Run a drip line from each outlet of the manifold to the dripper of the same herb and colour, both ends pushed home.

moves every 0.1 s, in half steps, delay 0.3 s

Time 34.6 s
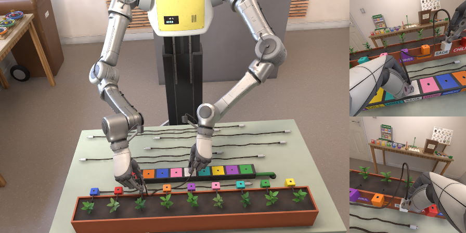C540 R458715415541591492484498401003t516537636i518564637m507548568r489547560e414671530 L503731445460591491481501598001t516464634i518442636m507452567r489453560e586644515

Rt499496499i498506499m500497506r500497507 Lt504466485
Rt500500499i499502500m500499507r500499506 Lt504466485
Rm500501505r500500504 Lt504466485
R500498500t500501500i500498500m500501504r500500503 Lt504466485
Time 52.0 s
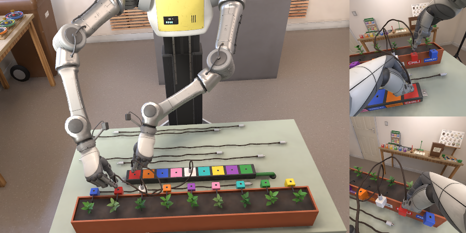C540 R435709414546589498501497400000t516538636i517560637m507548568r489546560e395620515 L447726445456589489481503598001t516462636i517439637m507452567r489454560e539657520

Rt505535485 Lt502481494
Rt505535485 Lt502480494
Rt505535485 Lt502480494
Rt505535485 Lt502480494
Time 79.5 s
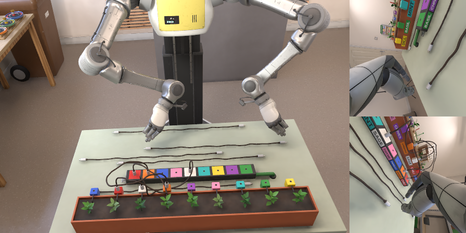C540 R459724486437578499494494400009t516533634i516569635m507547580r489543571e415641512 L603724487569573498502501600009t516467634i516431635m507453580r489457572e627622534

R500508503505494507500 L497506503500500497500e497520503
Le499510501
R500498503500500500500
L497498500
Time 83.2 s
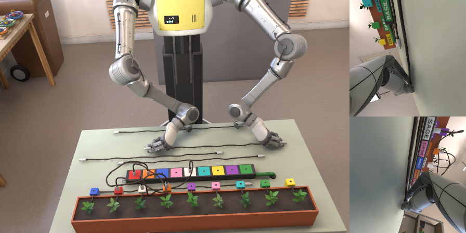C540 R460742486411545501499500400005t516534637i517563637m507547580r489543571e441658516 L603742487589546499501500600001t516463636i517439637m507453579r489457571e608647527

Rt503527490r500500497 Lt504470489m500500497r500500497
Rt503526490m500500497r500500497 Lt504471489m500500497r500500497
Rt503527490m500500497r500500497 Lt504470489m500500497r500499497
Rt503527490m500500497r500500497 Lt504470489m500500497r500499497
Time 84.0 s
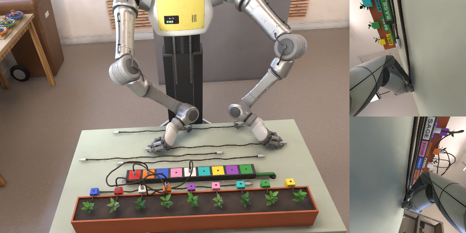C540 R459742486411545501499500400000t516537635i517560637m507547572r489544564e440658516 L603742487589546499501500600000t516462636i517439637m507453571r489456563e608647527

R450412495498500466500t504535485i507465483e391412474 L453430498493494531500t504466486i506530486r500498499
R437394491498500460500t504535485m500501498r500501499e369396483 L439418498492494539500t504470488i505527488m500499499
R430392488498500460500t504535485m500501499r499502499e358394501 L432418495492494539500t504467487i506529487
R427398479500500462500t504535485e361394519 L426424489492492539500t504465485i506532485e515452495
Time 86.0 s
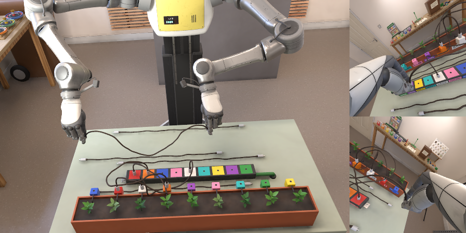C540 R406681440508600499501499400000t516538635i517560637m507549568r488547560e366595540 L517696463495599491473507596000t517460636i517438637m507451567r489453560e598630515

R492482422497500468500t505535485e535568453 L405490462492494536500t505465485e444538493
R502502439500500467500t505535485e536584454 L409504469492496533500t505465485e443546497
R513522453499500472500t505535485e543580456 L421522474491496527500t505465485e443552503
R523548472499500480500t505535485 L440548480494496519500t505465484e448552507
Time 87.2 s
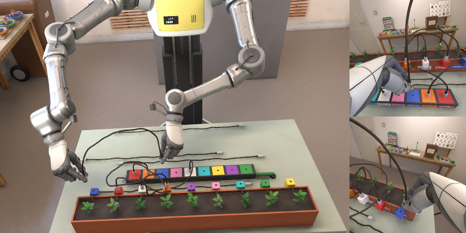C540 R412703414546589499502498400000t516538635i517560637m507549568r488547560e385624522 L475719446458589482465502593000t517460636i517438637m507451567r489453560e566656517

Rt505535485 L504508504t504472489i505528488r500500499
Rt505535485 Lt503481494i503519493
R504496504t505535485 Lt503481494
Rt505535485 Lt503481494i504520493
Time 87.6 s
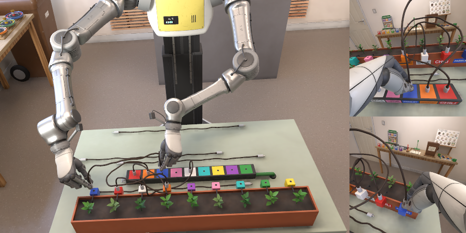C540 R413709414546589498501497400000t516538635i517560637m507549568r488547560e387629521 L475725446458589482465502593000t517460636i517438637m507451567r489453560e564659519

Rt505535485 Lt503480494
Rt505535485
R506492505t505535485 L504498504
R507492507t505535485
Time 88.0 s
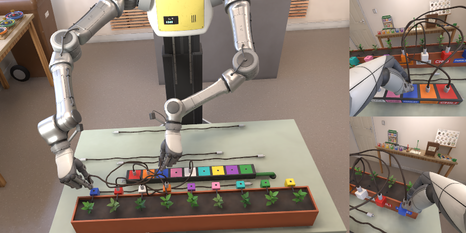C540 R413709414545589498501497400000t516538635i517560637m507549568r488547560e387629521 L475726446458589482465502593000t516461636i520438637m507451567r489453560e564659519

R506492505t505535485 L506498503
Rt505535485
Rt505535485
Rt505535485
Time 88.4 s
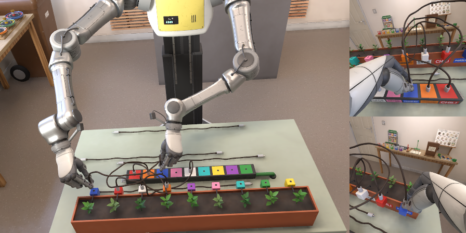C540 R413708414545589498502497400000t516538635i517560637m507549568r488547560e387628521 L475726446458589482465503593000t516461636i521438637m507451567r489453560e564659519

Rt505535485
Rt505535485 Lt505481494r500500501
Rt505535485 Lt505481494
Rt505535485 Lt506481494i500521492
Rt505535485 Lt506480494
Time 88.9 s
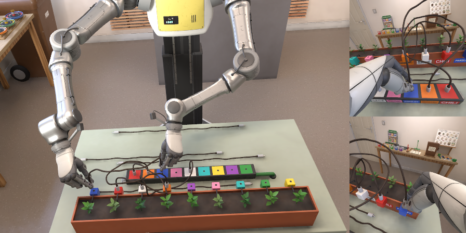C540 R413708414545589498501497400000t516538635i517560637m507549568r488547560e387628521 L475726446458589482465502593000t516461636i521438637m507451567r489453560e564659519

Rt505535485 Lt506480493
Rt505535485 Lt506480493
Rt505535485 Lt507480493
R504498504t505535485 L501496501501500499500t507481494
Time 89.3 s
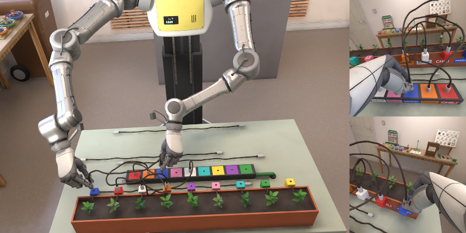C540 R413708414545589498501497400000t516538635i517560637m507549568r488547560e387628521 L475726446458589482465502593000t516461636i520438637m507451567r489453560e564659519

R504502504496500502500t505535485 L501498501508500497500t507481494
R506506505492500503500t505535485 L503500500513500495500t507481494
R505508507t505535485 L503506500510500498500t508480494
R503508506t505535485 L503508503t508480494
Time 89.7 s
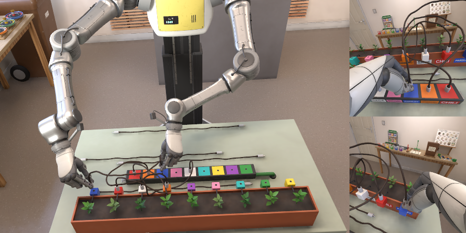C540 R413709414545589498501497400000t516538635i517560637m507549568r488547560e387629521 L475726446458589483465502594000t517461636i520438637m507451567r489453560e564658518

R503508506t505535485 L502510504t508480493i500520492
R504508504t505535485 L502508504t508480493
R504506504t505535485 L500508503t508480493
R503504506t505535485 L501506501t508480494i503519493
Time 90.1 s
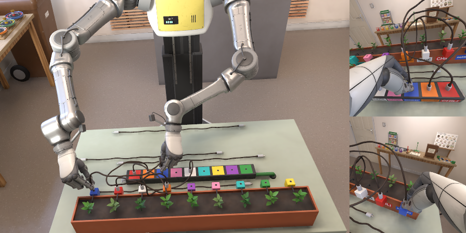C540 R414711414544590495502494400000t516538635i517560637m507549568r488547560e387630522 L475727446460591488465497593000t516461636i520438637m507451567r489453560e563658518

Rt505535485 Lt508480494
R502502504t505535485 Lt508477492i504522491
Rt505535485 Lt509474491i505525490
Rt505535485 Lt509472489i506528488
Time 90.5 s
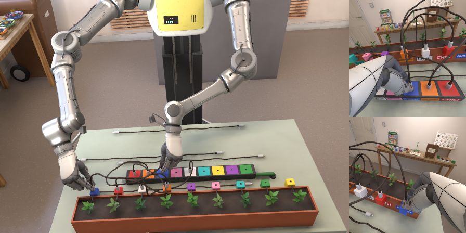C540 R414712414544589495501494400000t516538635i517560637m507549568r488547560e387631522 L475729446459591488465497593000t517461636i517438637m507451567r489453560e562659518

R504500504t505535485 Lt509468487i506532486
Rt505535485 Lt509465485i507534484
Rt505535485 Lt509465485i507535483
Rt505535485 Lt509465484i507534483
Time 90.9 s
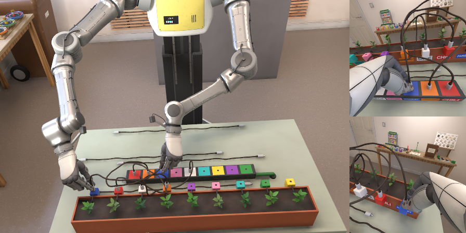C540 R414713414544589495501494400000t516538635i517560637m507549568r488547560e388632522 L475729446459591488465497593000t517460636i517438637m507451567r489453560e562659518

Rt505535485 Lt509465484
Rt505535485 Lt509465484
Rt506538483i508462481 Lt510463482i508537481
R503502506t506538482i508462480 L501504501t509462482
R503504506t506539482 L501506501t509462482i508538480
R503508506t506539482 L502510504t509462482
R503512506t506538482i508461480 L503512503t509462482
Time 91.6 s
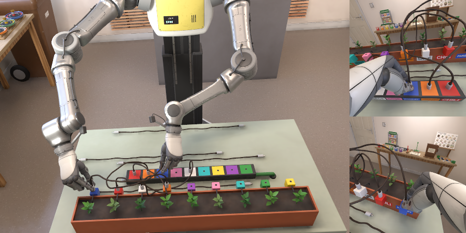C540 R414713414544589495501494400000t516538635i517560637m507549568r488547560e388632522 L475729446459591488465497593000t517460636i517438637m507451567r489453560e562659518

R503514506t506538482 L503516503t509462482
R503516506t506538482 L501518501t509462482
R504518504t506538482 L502518504t509462482e489504501
R504516504t506538482 L502520504t509462482
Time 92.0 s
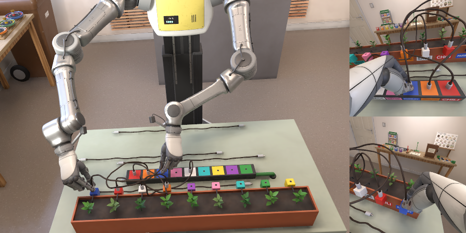C540 R414713414545589495501493400000t516538635i517560637m507549568r488547560e388633522 L475730446459590487465497593000t517460636i517438637m507451567r489453560e561660519

Rt506538482
Rt506538483
Rt506537483
Rt506538482
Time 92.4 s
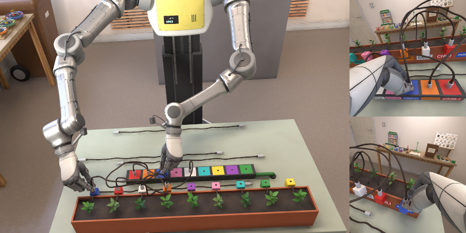C540 R414714414545589494501493400000t516538635i517560637m507549568r488547560e389634522 L475731446459590487465498594000t517460636i517438637m507451567r489453560e561660519

R503510506t506538482 L501510501
R505502507t506538482 L501504501
R506498505t503522492i504477491 L503502503t505478492i504522491
R504496504t500502500i500498500 L503502503t500498500i500502500
Rt500499500i500501500 Lt500500499i499499500
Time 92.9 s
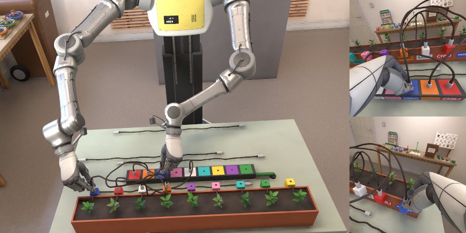C540 R414714414544589495501493400000t516539635i517560637m507549568r488547560e389634522 L475731446459590487465497594000t517460636i517438637m507451567r489453560e561660519

Lt500500499
Ri500500499 Lt500500499i500500499
Rt500499500 Lt500499500i500498500
Rt499496499i499504499 L502498504t500503500i500494499
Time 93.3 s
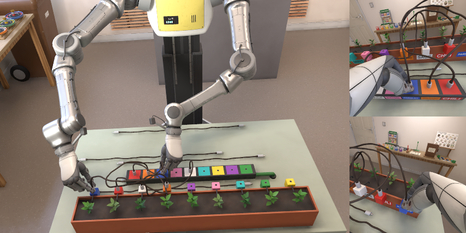C540 R414714414544590495501494400003t516536636i517563637m507549568r488547560e388633522 L475731446460591488465497593002t516463636i517437637m507451567r489453560e561660519

Rt499494499i499507499m500498504r500498505 Lt499505499i499489498m500501505r500502505
Ri499508499m500499504r500499505 Lt499506498i499488495m500501504r500501506
Rt500498500i500504500m500499508r500499506 Lt500503499i499495498m500501506r500501506
Rt500502500i500501500m500500505r501499505 Lt500500499i500502501m500503506r500501505
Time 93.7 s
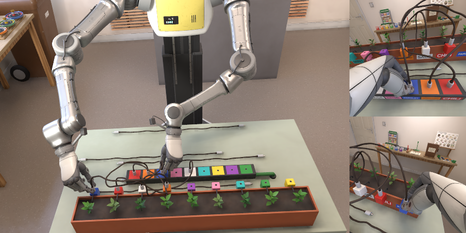C540 R414714414544590495502494400008t516533635i517566636m507548569r488546561e388633522 L475731446460591488465497593007t516466635i517433636m507451569r489454562e561660519

Ri500498500r501499505 Lt500499500i500505502m500502505r500502504
Rm499500502r500498504 Lt500499500m500501504r500501503
Rm499500502r500499502
Rm500500502 L501496501m500499502r500500501
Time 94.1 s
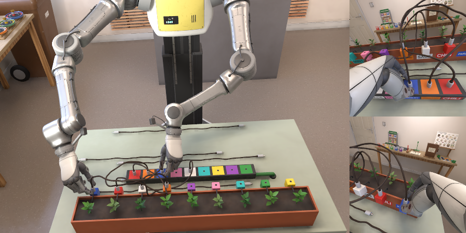C540 R414714414544590495501494400010t515532635i516570636m507547576r489545569e388633522 L475731446460591488465497593010t516468634i516429636m507455576r489456569e561660519

R503494506m500500502 L501494501m500499502
R500486506m500500502 L506488503
R492474506500500503500m500500502 L513478506499500499500
R482460508500500506500 L523464510500500494500
R471444508501500511500e482448499 L533448514504502487500e529460480
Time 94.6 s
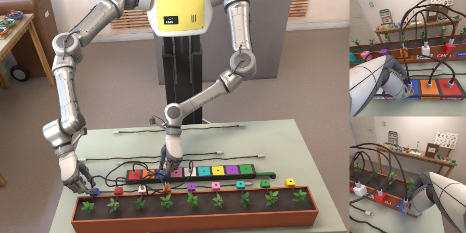C540 R414714415544589495501494400009t516533635i516569636m507547578r489544571e387632522 L475731446460591488465497593009t516468634i516431636m507454579r489457571e562659519

R464436519499502518500e476418502 L542440519505506480500e533444473
R465438536500502527500e472394507 L545442528506508473500e527440473
R471454552501502528500e471402514 L543456533506508470500
R486476560502500524500e467446527 L531474534506506476500
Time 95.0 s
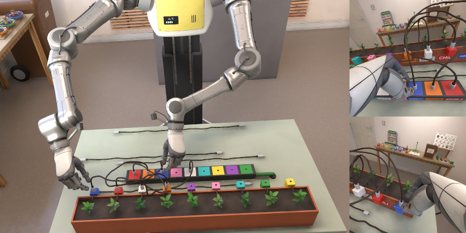C540 R408706415539592495501494400009t516533635i516569636m507547580r489544571e382620523 L480723447465593489465498594009t516468634i516431636m507454580r489457571e569652515

R498496561502500518500 L521488530505504483500
R500504559501500517500 L517494526504504484500
R497500560501500517500 L520494529504504484500
R497498581501500525500 L527494541505504477500
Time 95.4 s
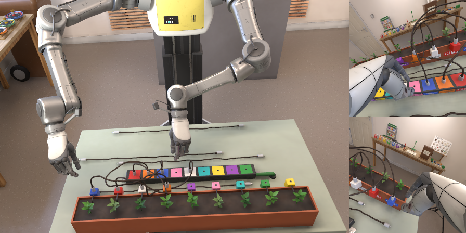C540 R402698425522598496502495400009t516533635i516569636m507547580r489544571e374607530 L489716454481598493470501595009t516468634i516431636m507454580r489457571e572645512

R496496605502502534500 L535494556506506473500e501480493
R495496618500502538500 L537494563506508470500e500478492
R494498619503502538500 L537494563507508469500e497480492
R494500619503500538500 L538494562507508469500e493486493
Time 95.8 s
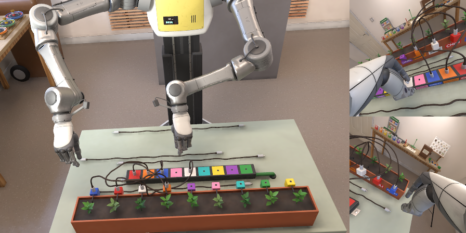C540 R401699439505600496502496400009t516533635i516569636m507547580r489544571e363609542 L493715461494600496473503596009t516468634i516431636m507454580r489457571e574642511

R494504616505500539500 L540496561507508469500e494486495
R491510608505502539500 L542498555507506469500e491488495
R491518592505502539500 L546504547507506466500e488490495
R487538559504502537500 L555510526508508464500e491488495
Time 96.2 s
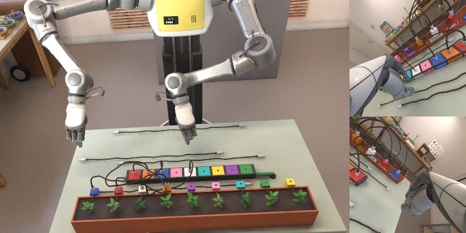C540 R398698463479598496502496400009t516533635i516569636m507547580r489544571e357606551 L502714474515599499479504598009t516468634i516431636m507454580r489457571e574638510

R483558525503502535500 L565520506508510461500
R480574495504502534500e536558446 L574528487508508461500
R481580480503500532500e544560440 L577534481508508461500
R483582477501500531500 L570540480507510463500
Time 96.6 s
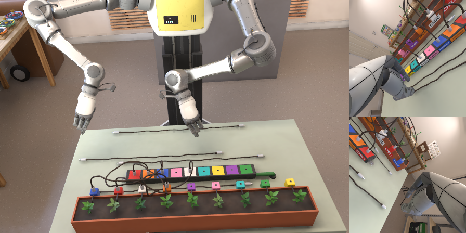C540 R394703479454589498501498400009t516533635i516569636m507547580r489544571e358611550 L513715481539592502485504599009t516468634i516431636m507454580r489457571e573636509

R488580481501502528500 L559544483507510463500
R492566490500502524500 L536542490506508470500
R498548496499500518500 L517536496503504479500
R500526500 L507520501499502489500
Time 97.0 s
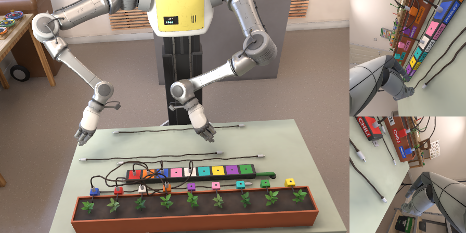C540 R390719475436576499500500400009t516533635i516569636m507547580r489544571e367625539 L529722477562578503493501600009t516468634i516431636m507454580r489457571e572637509

L503506503e486502501
hold
hold
hold
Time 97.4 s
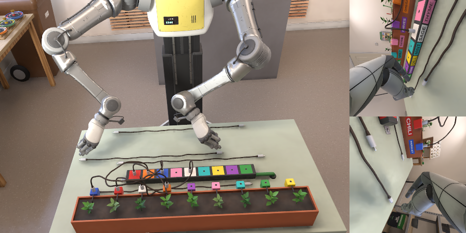C540 R388728473428569500500500400009t516533635i516569636m507547580r489544571e371631536 L533728476572569503495500600009t516468634i516431636m507454580r489457571e567641510

hold
R499498501501500501500
R499498501 L500500503
hold
R501498501
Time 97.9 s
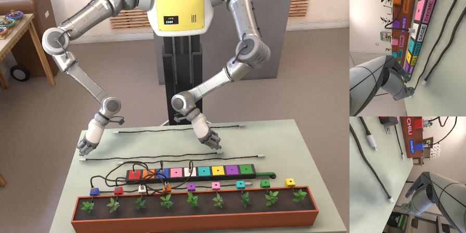C540 R388728473428569500500500400009t516533635i516569636m507547580r489544571e371631536 L533728476572569503496500600009t516468634i516431636m507454580r489457571e567640510

L501498501
hold
R501508501499500507500 L501508501501500493500
R503528503500500521500 L499528501500502479500
R506544503499498534500e557560468 L497546503501504466500
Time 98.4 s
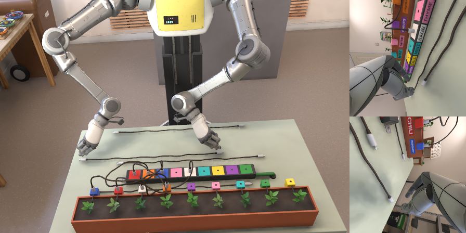C540 R388728473428569500500500400009t516533635i516569636m507547580r489544571e371631536 L532728476572569503496500600009t516468634i516431636m507454580r489457571e567640510

R507550501499498540500e568568467 L497552503503504462500
R507544501500498533500e560562476 L499546504501502469500
R506536503499498518500e539546490 L499536504499500483500
R504526504 L502528507
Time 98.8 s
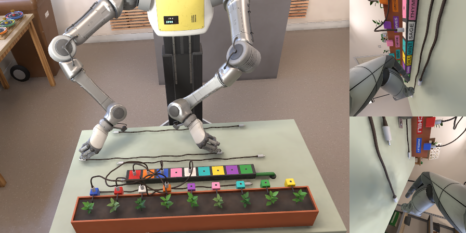C540 R388735473415553499501500400009t516533635i516569636m507547580r489544571e380641531 L532736476585553503497500600009t516468634i516431636m507454580r489457571e555649513

R503520503 L503520508499498501500
R500516503 L502516510500496503500
R500510503 L502510504
L502510504
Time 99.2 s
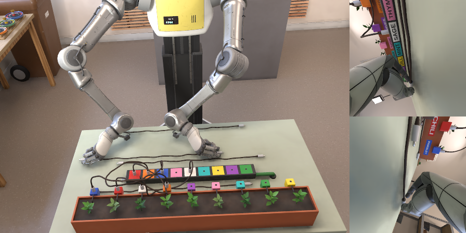C540 R388742473411546498502500400009t516533635i516569636m507547580r489544571e386649530 L532742477589546503496500600009t516468634i516431636m507454580r489457571e549655517

Rt500503500i500498500 Li500503499
Rt501506500i501494500 Lt501496500i501507499
hold
Rt501508499i501493499 Li501507500
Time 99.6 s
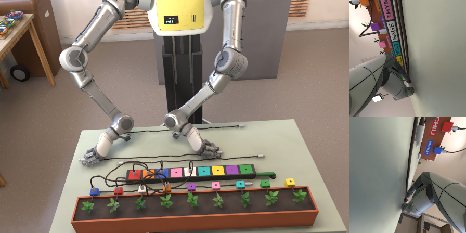C540 R388742473411546498502500400009t516533635i516569636m507547580r489544571e386649530 L532742477589546504495500600009t516467634i516430636m507453580r489457571e548656517

Rt501509499i501491499 Lt501495500i501508499
Rt502509499 Lt501494500i501509499
Rt502510499i501491499 Lt501493500i501510499
Rt502511499i501490499 Lt501492499i501510499
